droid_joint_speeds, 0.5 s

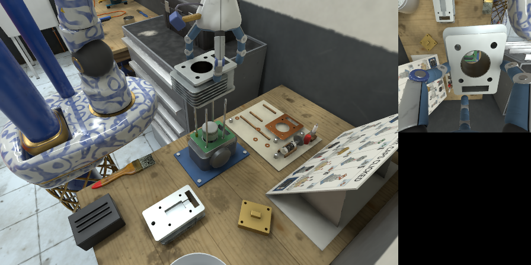R joints 72 6 17 98 -4 78 -113, 263 -327 361, -4 0 -100, 53 85 -2, 103, tips 0 -36 148, 55 49 145, -60 35 147. Torso joints 578. Base. Camera -11 -678 622, 36 58 -73, 82 -57 -4

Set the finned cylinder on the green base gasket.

[0.11, 0.10, 0.25, 0.02, -0.07, -0.10, 0.18, 0.38, 0.000, 0.000, 0.000, 0.000, 0.000, 0.000, 0.000, 0.000, 0.000, 0.000, 0.000, 0.000, 0.000]
